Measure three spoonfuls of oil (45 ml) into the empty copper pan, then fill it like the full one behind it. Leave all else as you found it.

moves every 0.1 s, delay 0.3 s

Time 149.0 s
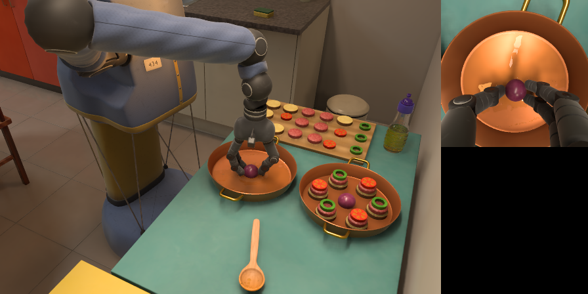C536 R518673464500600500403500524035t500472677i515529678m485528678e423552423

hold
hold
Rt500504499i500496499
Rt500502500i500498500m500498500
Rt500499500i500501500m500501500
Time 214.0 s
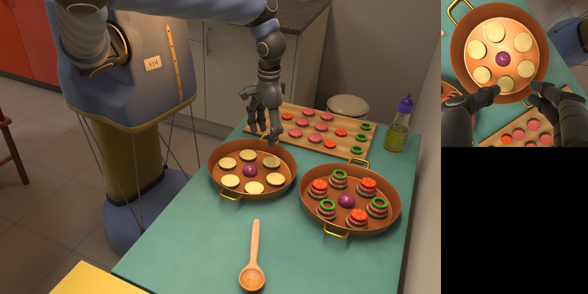C536 R529653482500600500463500593055t500461676i515538678m485538678e434536437

R535502537501491499500
R533505535500492499500
R524512527500493499500
R516518518500494499500
R507518509500496499500
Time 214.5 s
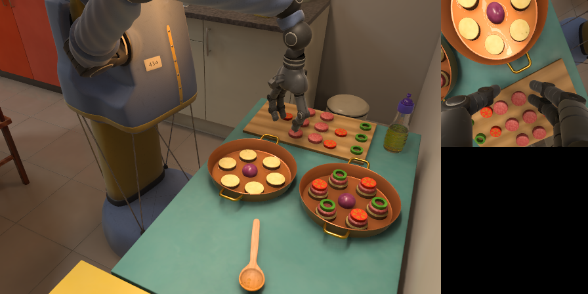C536 R548655502500600500448500586055t500461676i515538678m485538678e457535450

R501513503e507507500
R499505501
hold
R500499501500500500500
hold
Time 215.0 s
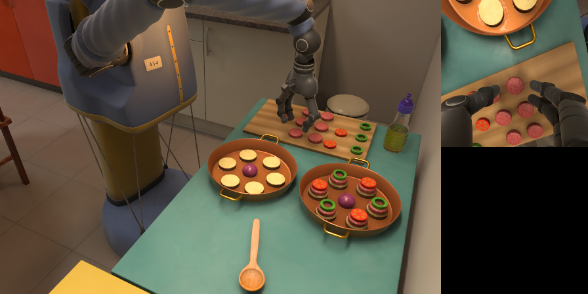C536 R556663510500600500441500581055t500461676i515538678m485538678e468540455

hold
hold
R501504502t500502500i500499500m500499500
R501510503t500505499i500496499m500496499
R501515502t500502500i500499500m500498500
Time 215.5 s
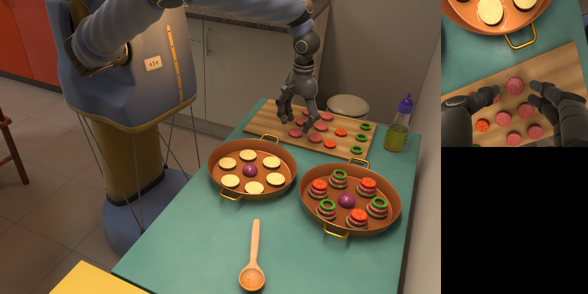C536 R556663510500600500441500581055t500461676i515538678m485538678e468540455

R501516502t500499500m500500501
R500512501m500501501
R500507501
R499503502
hold
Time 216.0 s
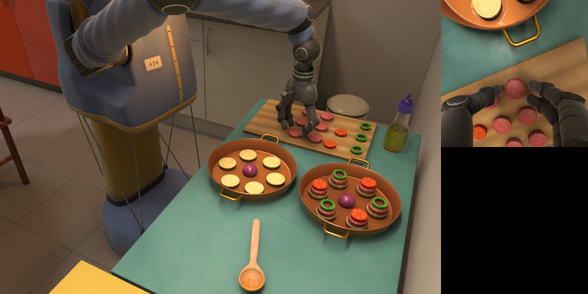C536 R557670511500600500441500581052t500463676i515537678m485537678e472544454

R500501501m500501500
hold
Rt500503500i500496500m500496500
Rt500504500
Rt500504500
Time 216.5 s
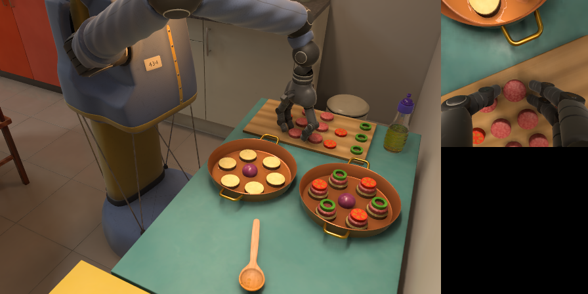C536 R557671511500600500441500581052t500462676i515537678m485536678e472545454

Rt500504500i500496500m500496500
Rt500504500i500496500m500496500
Rt500504500i500496500m500496500
Rt500504500i500496500m500496500
Rt500499500i500496500m500496500
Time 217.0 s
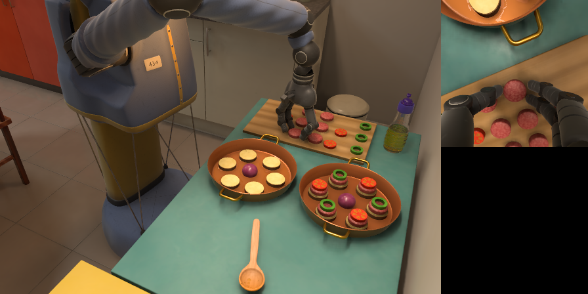C536 R557671511500600500441500581045t500467676i515534678m485534678e472545454

Rt500501500i500500501m500499500
Rt500504499i500498500m500498500
Rt500506498m500497499
Ri500497499
Rt500505499i500496499m500496499
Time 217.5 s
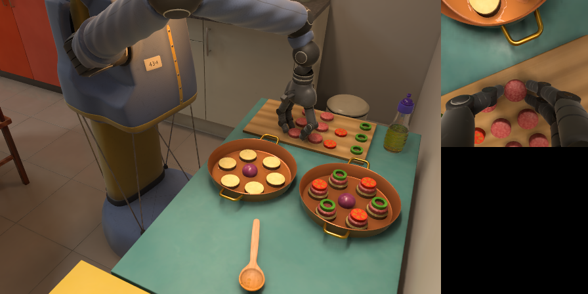C536 R557671511500600500441500581041t500468676i515531678m485532678e472545454

hold
hold
R500495501
R500487501
R499473500500499500500e491485504
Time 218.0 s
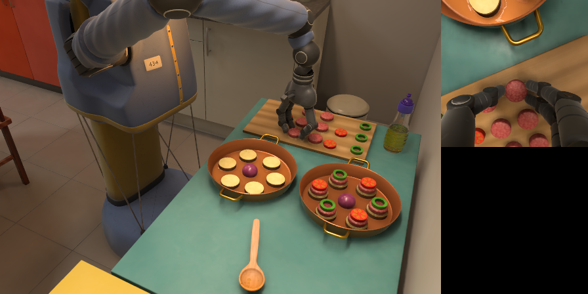C536 R557671511500600500441500581038t500471676i515531678m485532678e472545454

R496464497500498500500e485479504
R489465485500496500500e476481496
R481474471500494500500e468487487
R476485461500493500500e465493481
R474493458499492500500e465497479
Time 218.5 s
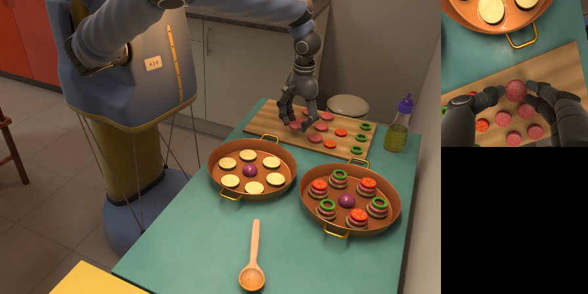C536 R556662510500600500440500580038t500471676i515530678m485531678e467539455

R473498459499492500500e466500478
R473501459500492501500e466502479
R475504461500493501500e470504481
R478510466499493500500e475507483
R486519478499495500500
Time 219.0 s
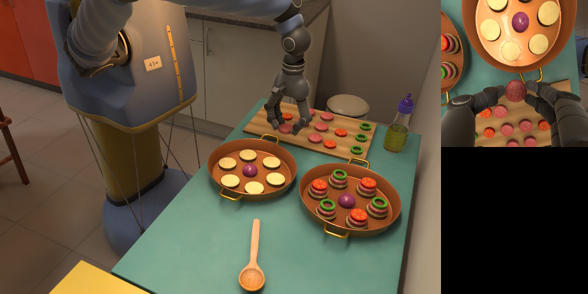C536 R544654489501600500429501571038t500471676i515530678m485531678e448534445

R493526491
R498525498499499501500
R500520501
R500514502
R499510502
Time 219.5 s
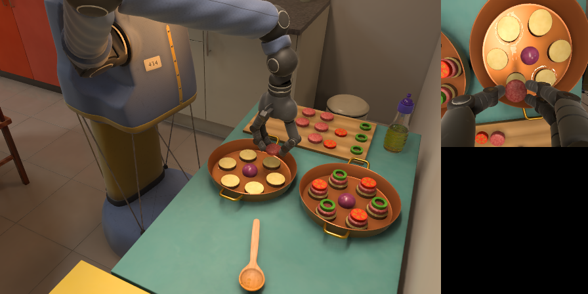C536 R534663474501600500423500563037t500471676i515530678m485531678e437539436

R500504501
hold
R500500501
hold
hold
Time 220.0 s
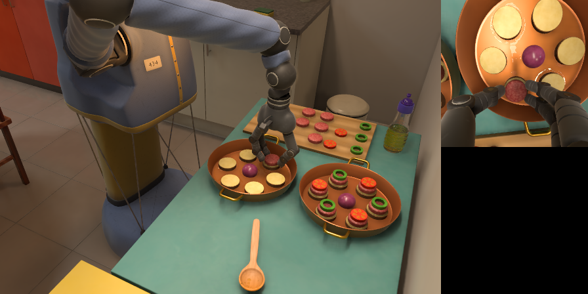C536 R534671474500600500422500563037t500471676i515530677m485531678e440543435

Rt500501500i500499500m500499500
Rt500499500i500501500m500501500
Rt500498500i500502500m500502500
Rt500497500i500504500m500503500
Rt500497500i500505500m500504500
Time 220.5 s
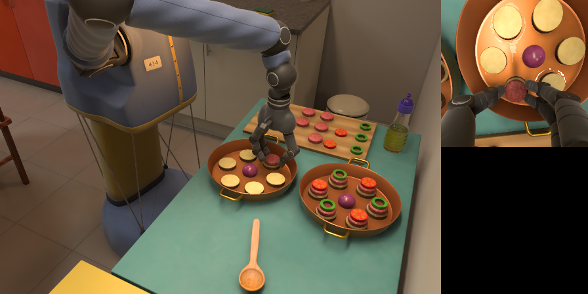C536 R534671474500600500422500563038t500471676i515530677m485531678e440543435

Rm500501500
Rt500497500m500501500
Rt500497500i500501501
hold
hold
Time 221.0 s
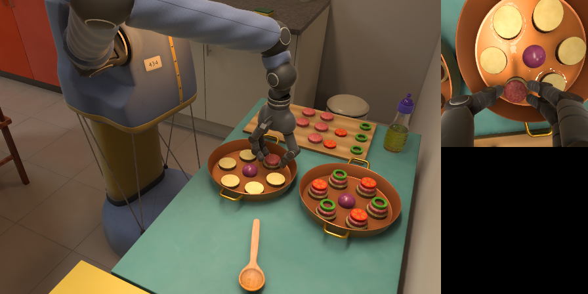C536 R534671474500600500422500563046t500467676i515534677m485535678e440543434

R500492501e497496501
R500484502500499500500e495491503
R501472504500496500500e493486507
R504464509500492500500e495482511
R512468522500487500500e508482517
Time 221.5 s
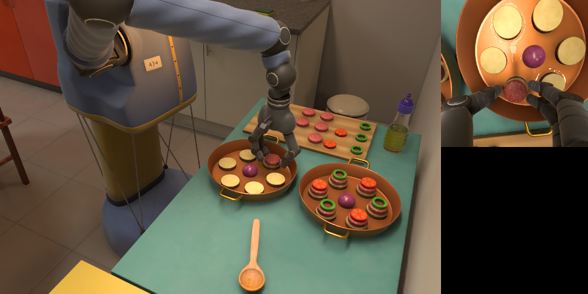C536 R534670474500600500422500563049t500464676i515535678m485535678e440542435

R521478536500484500500e523485522
R526488544500482500500
R526493546500482500500
R526497547500482500500
R526498547500482500500e535495529
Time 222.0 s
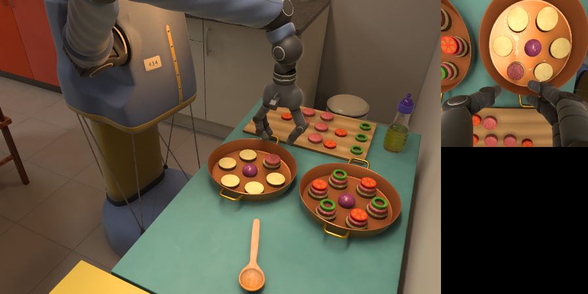C536 R539655482500600500412500547049t500464676i515535678m485535678e442533443

R526500547500481500500e534496531
R526501546500481499500e533499529
R525502545500482499500e532501528
R524504543500483499500e531502528
R519512534501484500500e527506522
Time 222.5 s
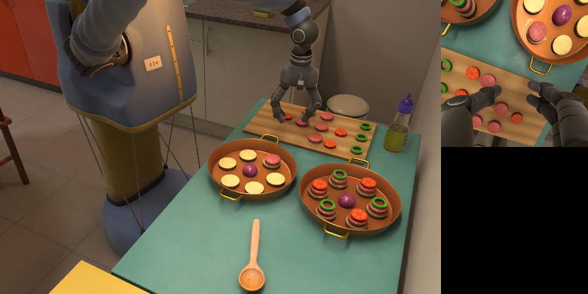C536 R554654507500600500401500514049t500464676i515535678m485535678e462529460

R513518523501487500500e521510513
R506518511500492499500e514511503
R501513503
R499506501
hold
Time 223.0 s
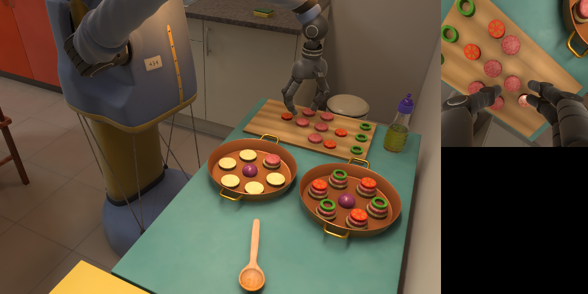C536 R565661527500600500402500481049t500464676i515535678m485535678e478531474

R500499502
hold
hold
hold
R500504501t500498500i500502500m500502500
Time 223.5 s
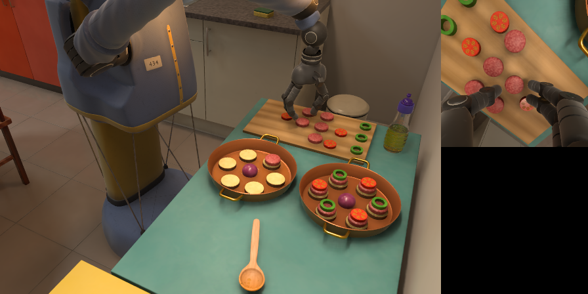C536 R565663528501600500402500480049t500464676i515535678m485535678e479532473

R500510501
R500515501
R500516501
R500512501500500500500
R499508501
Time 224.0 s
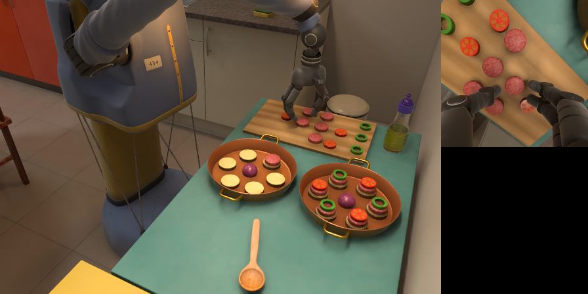C536 R565665528501600500402501480052t500462676i515536678m485536678e480534473

hold
hold
Rm500501501
hold
Rt500504501i500497501m500497501
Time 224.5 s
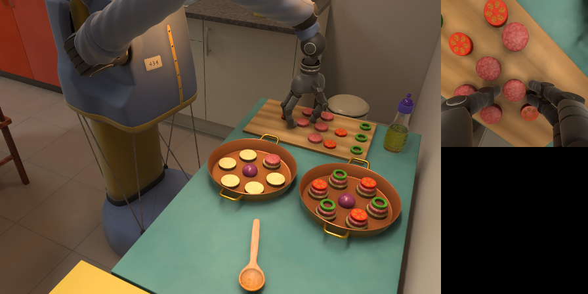C536 R565671528500600500402500480052t500462676i515536678m485536677e482537472

Rt500504500i500496500m500496500
Rt500505500i500495500m500495500
Rt500505500i500495500m500495500
Rt500505500i500495500m500495500
Rt500505500i500495500m500495500
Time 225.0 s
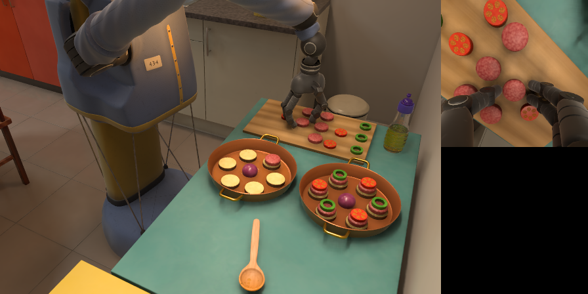C536 R565671528500600500402500480048t500465677i515535678m485535678e482537472

Rt500501500i500499500m500495500
Rt500502500i500499500m500499500
Rt500505498i500497499m500497499
Rt500507498i500496499
Ri500495499m500496499
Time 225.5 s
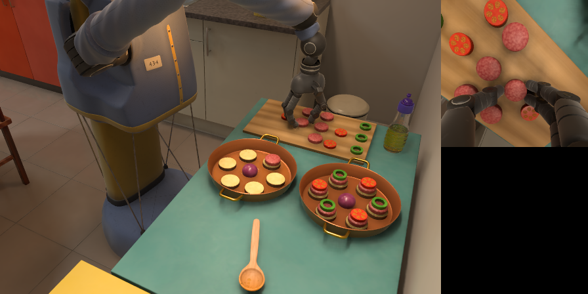C536 R565671528500600500402500480040t500468677i515531678m485531678e482537472

hold
hold
R500495501
R500487501
R499474501e489486503
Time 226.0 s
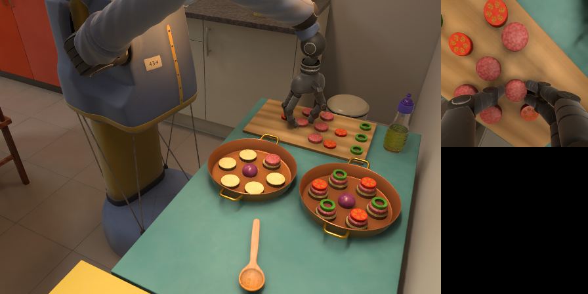C536 R565671528500600500402500480038t500470676i515530678m485530678e482537472

R495464498e484481503
R484465489e475481493
R474473478e468485482
R466484470e464490475
R463492467e463494472
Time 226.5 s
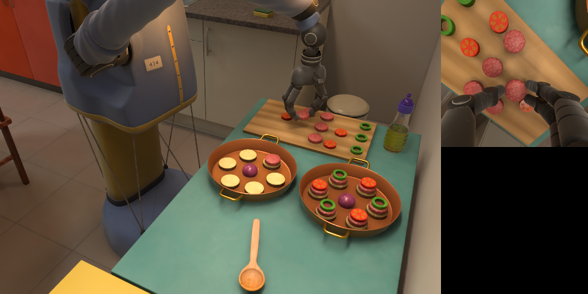C536 R565662527500600500402500480037t500470676i515530678m485530678e477531473

R462497467e463497472
R462497468e463498474
R462498468e462499475
R462500468e462501475
R462502467e461503476
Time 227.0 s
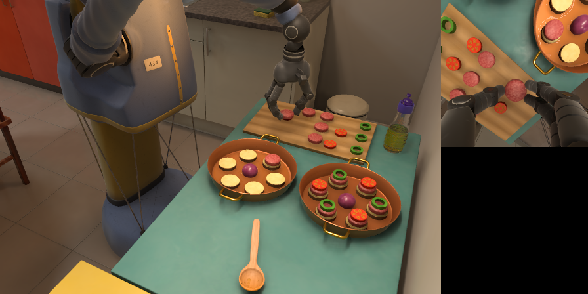C536 R547654511501600500402501480037t500470676i515530678m485530678e457525459

R462503468e461504477
R464506470e465506479
R469510474e471508481
R481519484
R492526493
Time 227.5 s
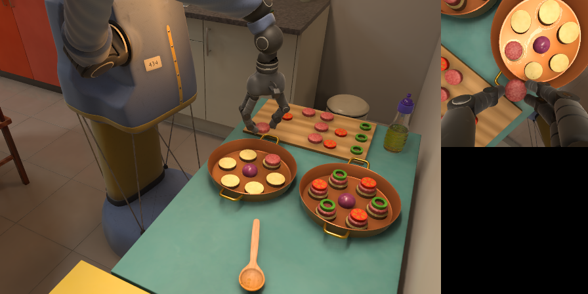C536 R526655492501600500402501480037t500470676i515530678m485530678e434525446

R498525499
R499520501
R499514501
R499510501e505505498
R500504501e503502500
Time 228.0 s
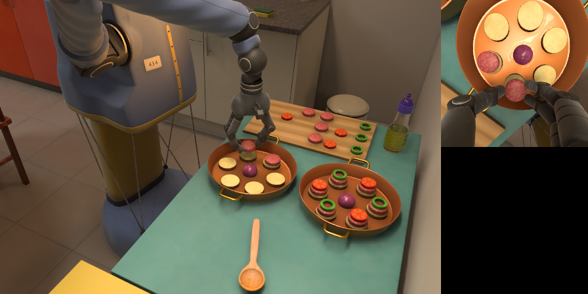C536 R516666484500600500402500480037t500470676i515530678m485530678e428532438

hold
hold
Rt500502500i500497500m500498500
Rt500501500i500499500m500499500
Rt500499500i500501500m500501500
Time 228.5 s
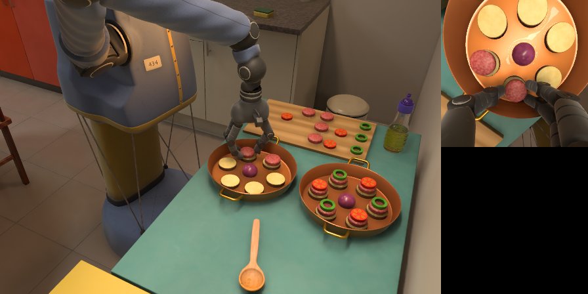C536 R516671484500600500402500480037t500471676i515530678m485530678e430534437

Rt500497500i500503500m500503500
Rt500496500i500504500m500504500
hold
Rt500497500
hold
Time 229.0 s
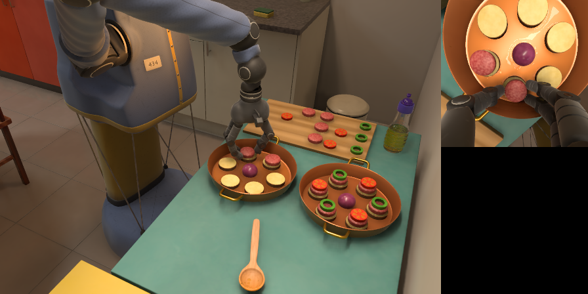C536 R516671484500600500402500480040t500469676i515531678m485531678e431534437

hold
Rt500499500
hold
hold
R500493502
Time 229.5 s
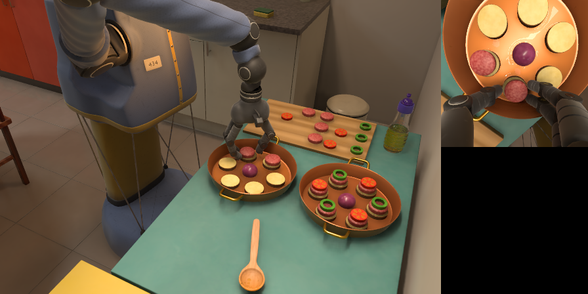C536 R516671484500600500402500480047t500465677i515534678m485534678e431534437

R500485502
R501473503
R505465507
R515468519e507483517
R526477531e525486522
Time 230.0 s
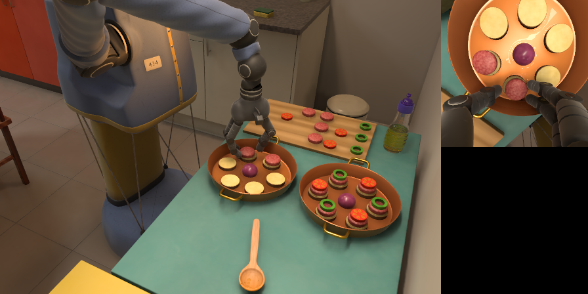C536 R516668484501600500402501480048t500464677i515534678m485534678e429532438

R533486538e536492523
R534493539e540497522
R534496539e540499522
R534496540e539501523
R534497540e539503524
